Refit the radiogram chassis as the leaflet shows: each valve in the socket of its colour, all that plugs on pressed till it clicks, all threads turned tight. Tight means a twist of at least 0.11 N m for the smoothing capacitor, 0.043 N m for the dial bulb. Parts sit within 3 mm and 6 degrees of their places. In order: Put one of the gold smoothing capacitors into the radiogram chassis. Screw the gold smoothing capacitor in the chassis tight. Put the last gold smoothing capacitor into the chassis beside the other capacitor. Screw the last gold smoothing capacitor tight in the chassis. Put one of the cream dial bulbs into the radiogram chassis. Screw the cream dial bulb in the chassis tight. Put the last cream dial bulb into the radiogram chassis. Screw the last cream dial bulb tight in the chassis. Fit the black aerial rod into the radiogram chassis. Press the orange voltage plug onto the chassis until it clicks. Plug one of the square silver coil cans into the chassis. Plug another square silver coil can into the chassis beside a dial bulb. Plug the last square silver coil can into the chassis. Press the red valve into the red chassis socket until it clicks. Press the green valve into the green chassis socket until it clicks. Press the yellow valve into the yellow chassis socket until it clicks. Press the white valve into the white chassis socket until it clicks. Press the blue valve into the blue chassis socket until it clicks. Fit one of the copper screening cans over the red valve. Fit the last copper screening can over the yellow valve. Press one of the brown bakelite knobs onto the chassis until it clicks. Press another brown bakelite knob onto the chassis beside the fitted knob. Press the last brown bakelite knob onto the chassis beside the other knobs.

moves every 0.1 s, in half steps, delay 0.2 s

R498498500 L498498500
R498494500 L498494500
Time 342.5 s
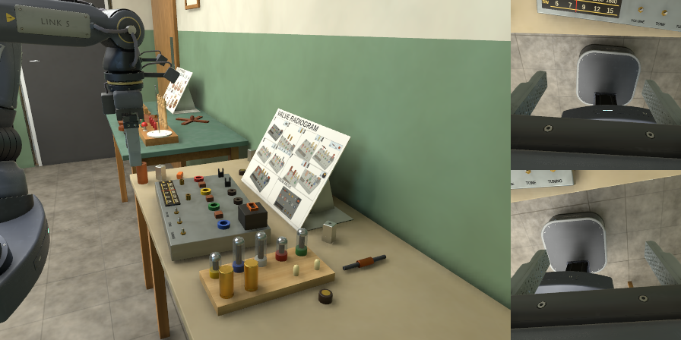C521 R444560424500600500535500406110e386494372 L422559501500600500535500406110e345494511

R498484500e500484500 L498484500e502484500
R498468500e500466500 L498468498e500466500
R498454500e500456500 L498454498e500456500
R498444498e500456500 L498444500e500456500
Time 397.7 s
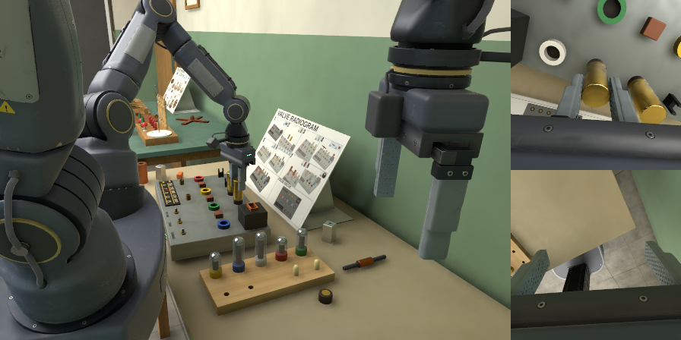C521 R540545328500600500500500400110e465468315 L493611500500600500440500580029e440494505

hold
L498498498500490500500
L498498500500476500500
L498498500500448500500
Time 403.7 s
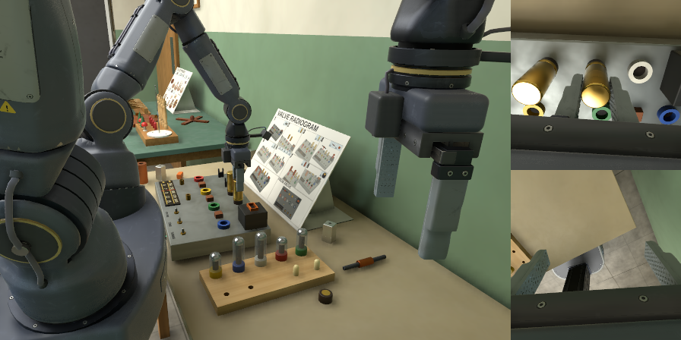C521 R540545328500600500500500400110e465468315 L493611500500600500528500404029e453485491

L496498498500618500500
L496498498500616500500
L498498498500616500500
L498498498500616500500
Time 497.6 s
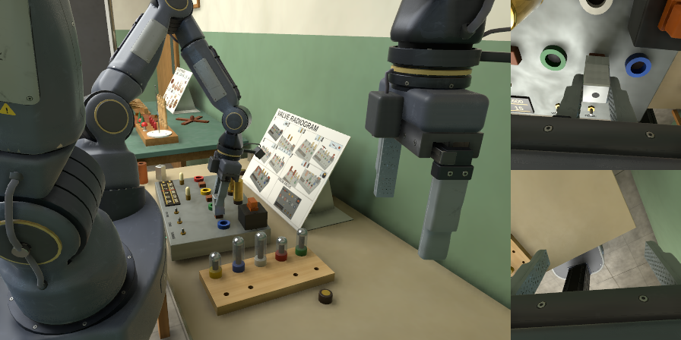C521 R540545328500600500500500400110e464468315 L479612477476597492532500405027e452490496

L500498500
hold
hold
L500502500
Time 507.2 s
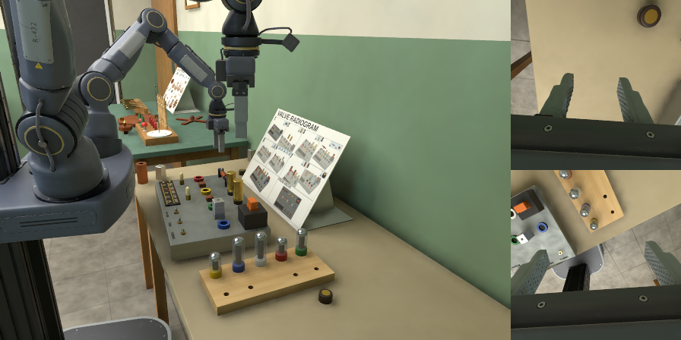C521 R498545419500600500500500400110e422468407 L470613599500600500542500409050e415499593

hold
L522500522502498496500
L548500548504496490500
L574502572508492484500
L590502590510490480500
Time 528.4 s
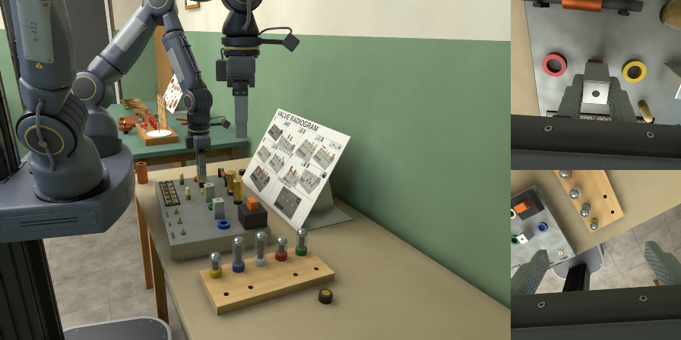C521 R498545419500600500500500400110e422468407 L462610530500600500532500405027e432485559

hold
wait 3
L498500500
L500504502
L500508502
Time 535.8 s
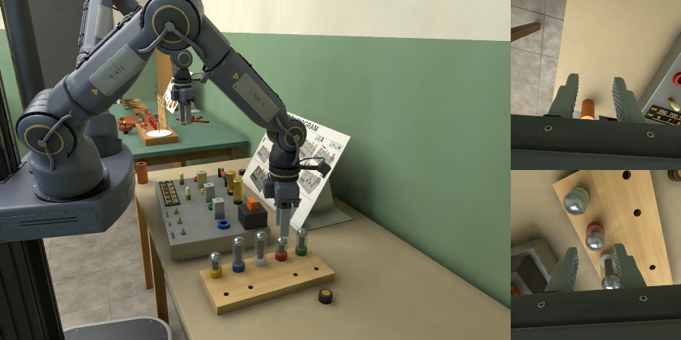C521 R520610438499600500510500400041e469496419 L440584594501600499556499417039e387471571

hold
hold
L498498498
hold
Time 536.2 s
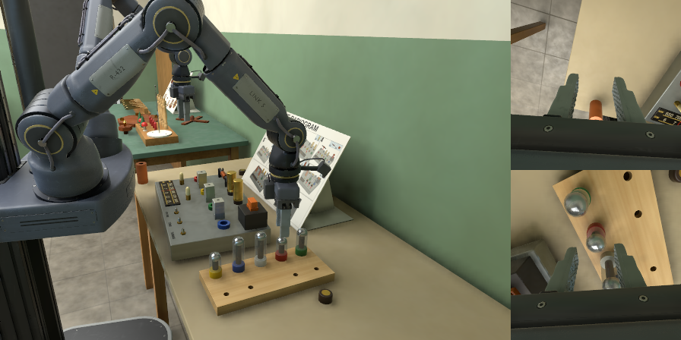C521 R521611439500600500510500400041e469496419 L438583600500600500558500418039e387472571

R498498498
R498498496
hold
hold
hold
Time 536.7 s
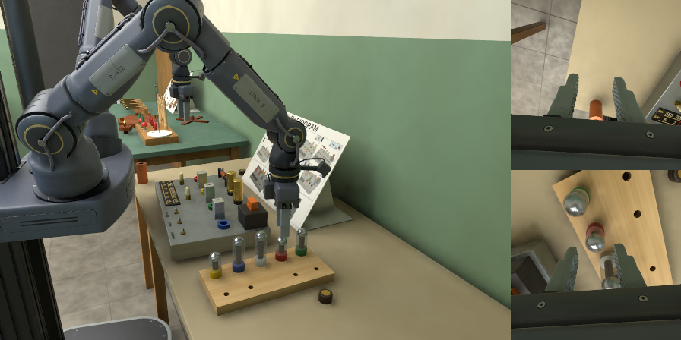C521 R521611438500600500510500400041e469496419 L438583600500600500558500418039e387471571

R500528500
R500558500
R498570500
R498556500
R498534498
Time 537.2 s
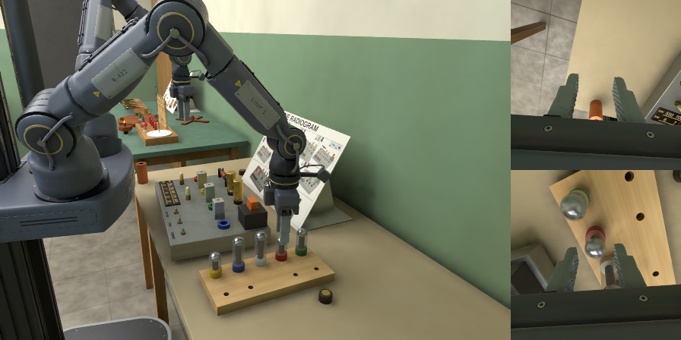C521 R521617438500600500510500400041e472500420 L438583600500600500558500418039e387471571

hold
hold
R498498500500500498476
hold
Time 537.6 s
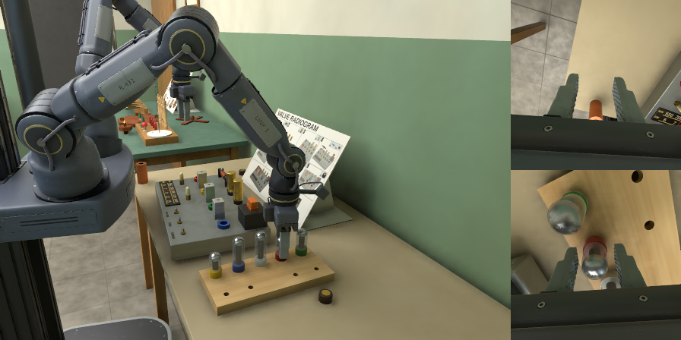C521 R521625438500600500510500400041e475505421 L438583600500600500558500418039e387471571

hold
hold
hold
hold
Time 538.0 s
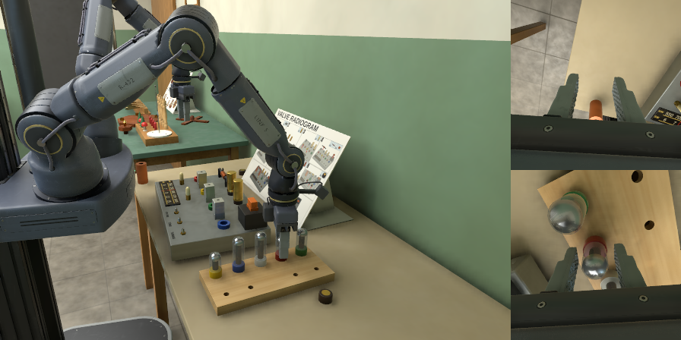C521 R521625438501600500510500400040e475504421 L438583600500600500558500418039e387471571

hold
hold
R498466500 L498530500
R494434508500498500500 L498562500
R480410534500488500500 L498572502
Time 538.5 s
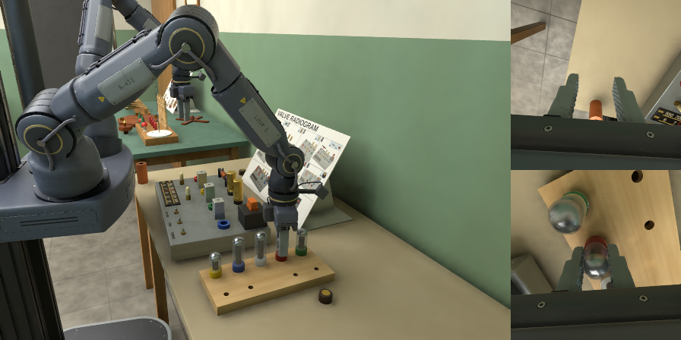C521 R521625438500600500510500400026e475504421 L438583600500600500558500418039e387471571

R460404560500478502500e454438506 L500562502500500498500
R448402582500470500500 L498538500
R440414594500466500500
R436434604500462502500
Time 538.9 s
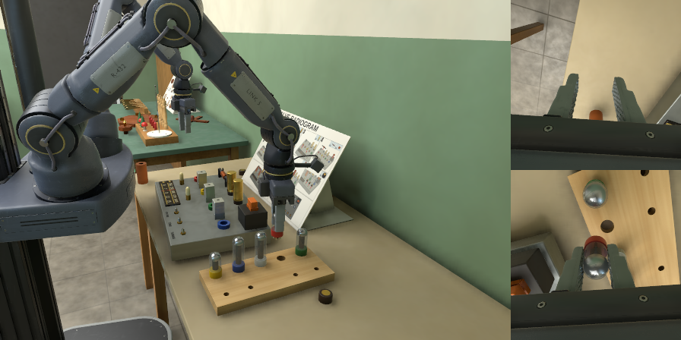C521 R517608445501600500518500402026e467493422 L438596600500600500557500418039e394476578

R432454608500460502500
R428474618500458502500
R428492618500458500500
R426500620502458500500
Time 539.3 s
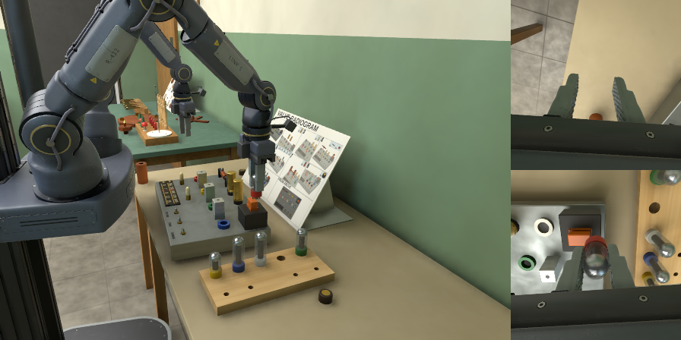C521 R504594467500600500543500410026e459483428 L438598600500600500557500418039e395477578

R424500620502458500500
R426502620500456500500
R428506620500456500500
R426510620502458500500
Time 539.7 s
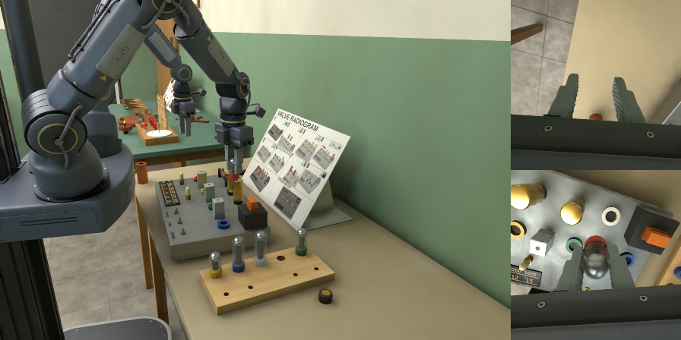C521 R489593492500600500569500427026e458483441 L438598600500600500557500418039e395477578

R426514618502458500500
R428514616502458500500e500538584
R430518614500458500500
R434536608500460500500
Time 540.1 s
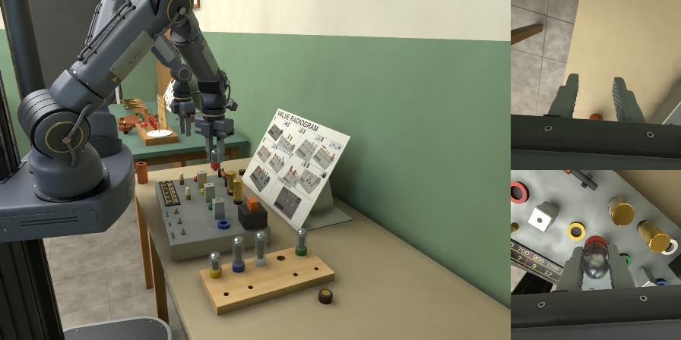C521 R475595515500600500586500449026e458487459 L438598600500600500557500418039e395477578

R442554594502466500500
R462560558502478500500
R482556526502490500500
R494536506
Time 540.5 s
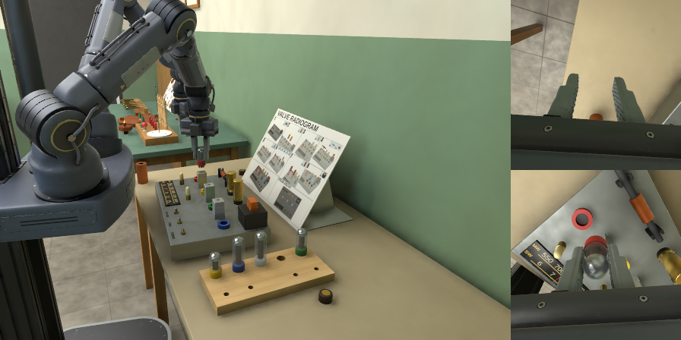C521 R461601538500600499597500476026e456498477 L438598600500600500557500418039e395477578

hold
hold
hold
hold
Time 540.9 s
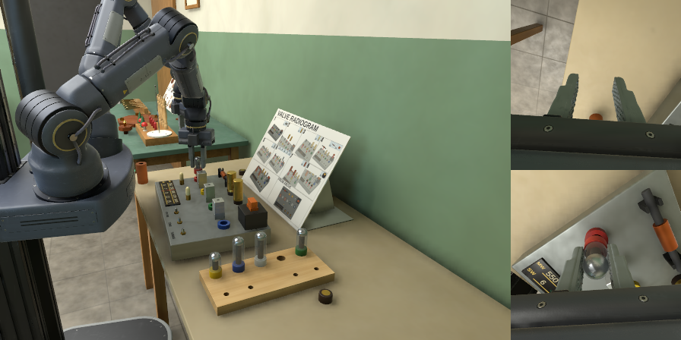C521 R458611544500600500599500483026e456503483 L438598600500600500557500418039e395477578

hold
hold
R500498496
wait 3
R500500498
R500502498
R498504498
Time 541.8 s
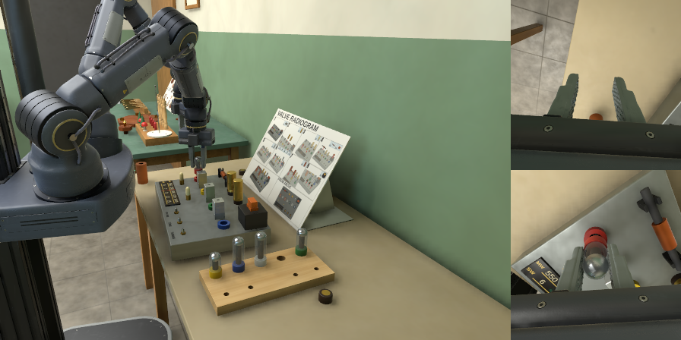C521 R458611544500600500599500483026e456503482 L438598600500600500557500418039e395477578

R498506498
R498510498
R500510498
R500510498
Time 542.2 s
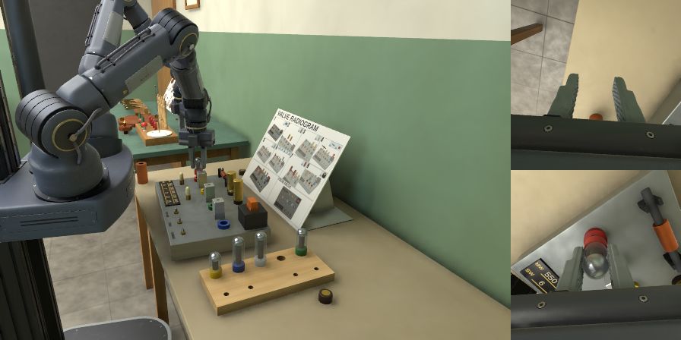C521 R458612544500600500599500483026e456504483 L438598600500600500557500418039e395477578

R500508498
R498510498
R498510498
R498498498
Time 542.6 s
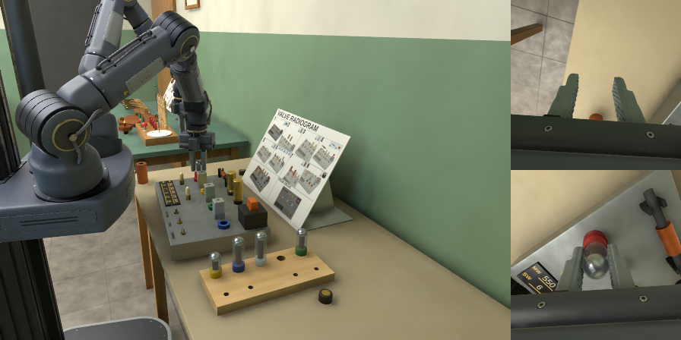C521 R458614544500600500599500483026e456505484 L438598600500600500557500418039e395477578

hold
hold
hold
hold
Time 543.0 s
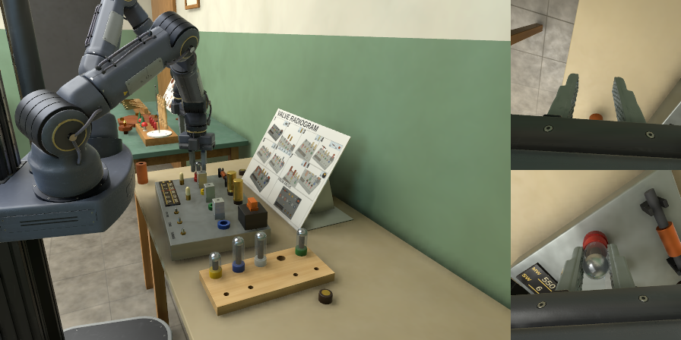C521 R458615544500600500599500483026e456505484 L438598600500600500557500418039e395477578

hold
R500500496
R500506496
R500512496
R500516498
R500520498
R500522498
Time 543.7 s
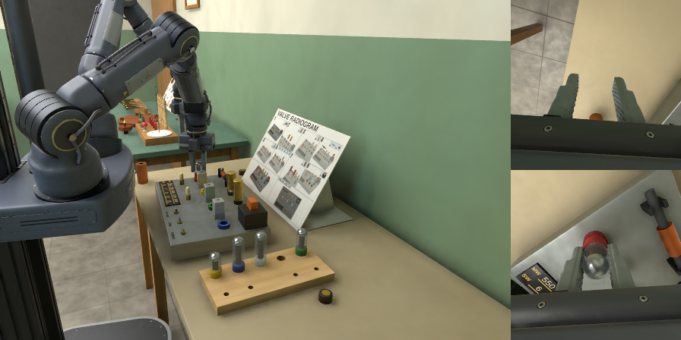C521 R458615544500600500599500483026e456505484 L438598600500600500557500418039e395477578

R500518496
R500512496
R500506496
R500500496
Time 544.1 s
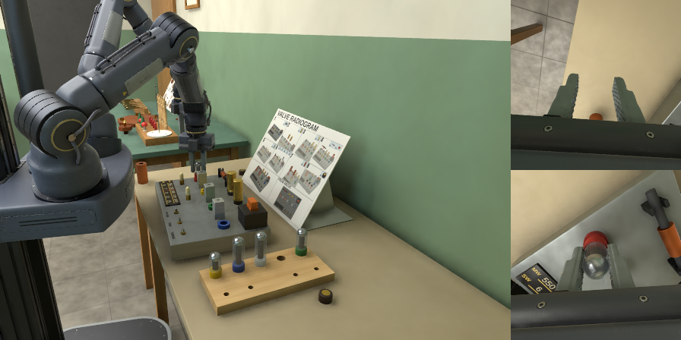C521 R458615544500600500599500483026e456506484 L438598600500600500557500418039e395477578

R500496498
hold
hold
R500494498
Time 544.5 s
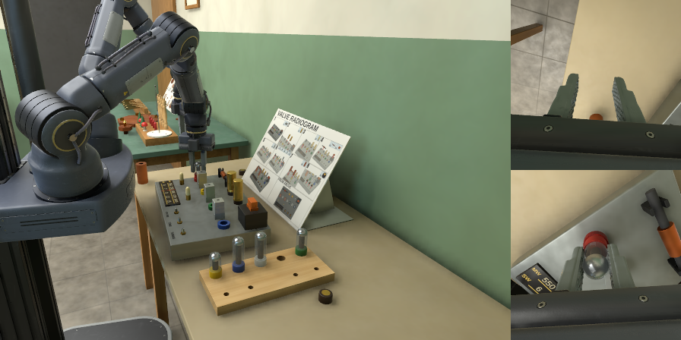C521 R458615544500600500599500483026e456505484 L438598600500600500557500418039e395477578

hold
R498498498
hold
hold
hold
R498498498500500500513
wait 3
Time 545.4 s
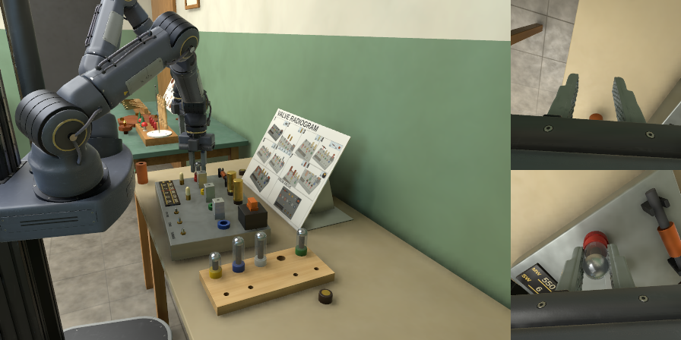C521 R458615544500600500599500483026e456505484 L438598600500600500557500418039e395477578

hold
hold
R500468496
R504438492
R520422470
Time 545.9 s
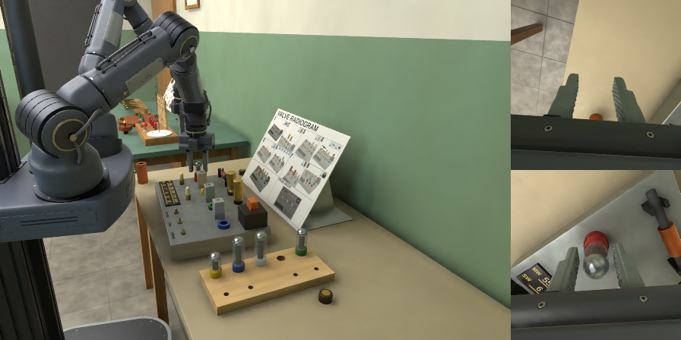C521 R458615544500600500599500483039e456505484 L438598600500600500557500418039e395477578

R540428444500500500503
R560454418
R574482400
R578498392
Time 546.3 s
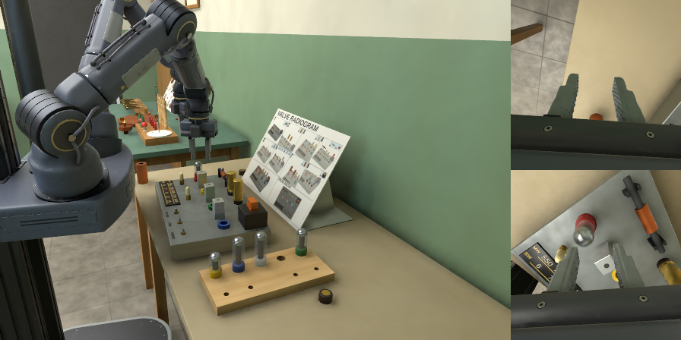C521 R462601539500600500599500483039e457496475 L438598600500600500557500418039e395477578

R578500390
R578498392
R580498392
R582500390
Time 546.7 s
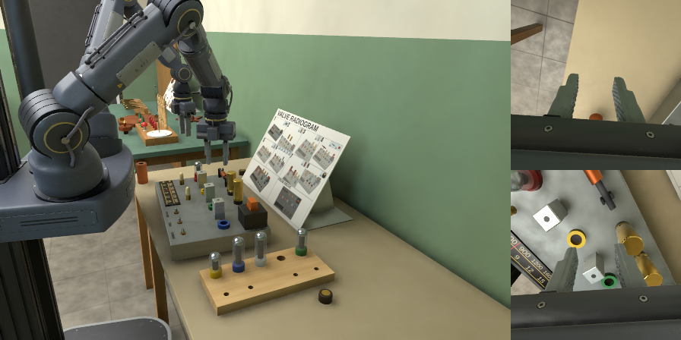C521 R478599517500600500599500483042e463492457 L438598600500600500557500418039e395477578

R578502392e518508420
R578504394
R578506392
R578508390
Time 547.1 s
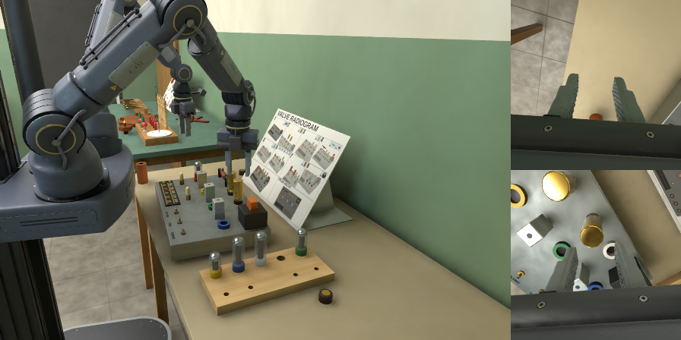C521 R495599495500600500599500483042e467492440 L438598600500600500557500418039e395477578

R580510390
R578514394
R580518392
R576524396
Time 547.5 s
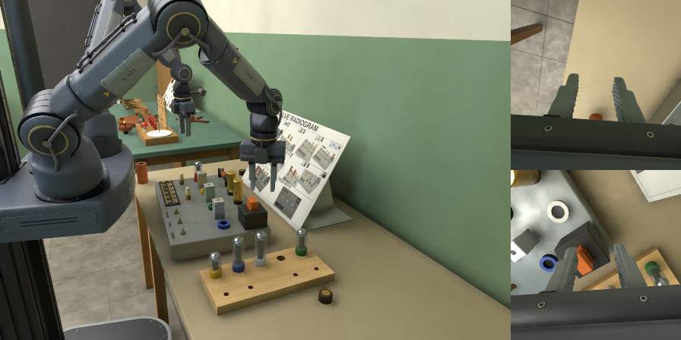C521 R512601472500600500599500483042e469495426 L438598600500600500557500418039e395477578

R570526406
R554526424
R536520448
R516512476
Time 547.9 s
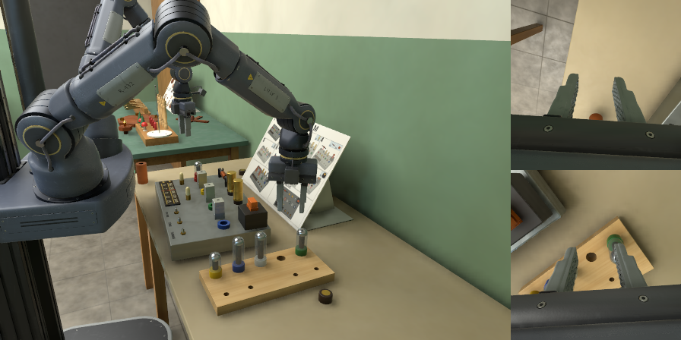C521 R528606451499600500599501483042e473503416 L438598600500600500557500418039e395477578

R504504492
hold
R498498500
hold
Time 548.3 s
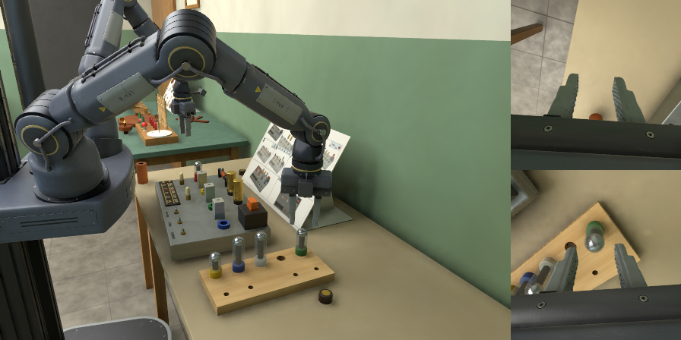C521 R534609444500600500599500483042e475507414 L438598600500600500557500418039e395477578

hold
hold
R498498502
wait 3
R498520498
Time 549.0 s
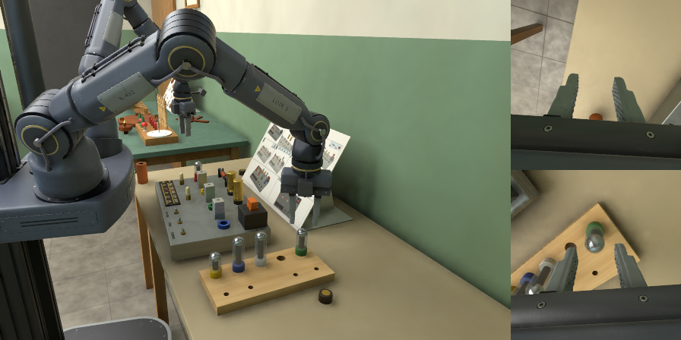C521 R534609444500600500599500483042e475507414 L438598600500600500557500418039e395477578

R496540500
R496554500
R498556500
R500550498
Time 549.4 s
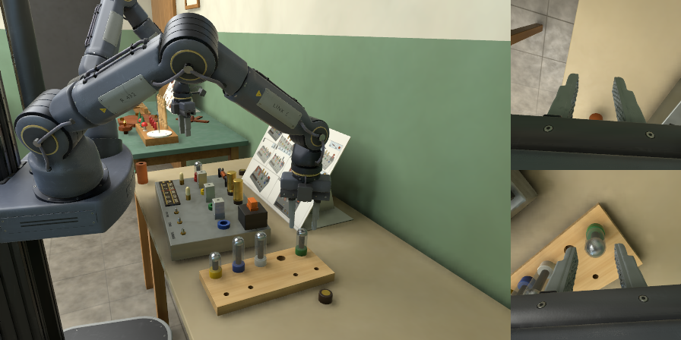C521 R533613444500600500599500483042e476509414 L438598600500600500557500418039e395477578

R498540498
R498522498
hold
hold
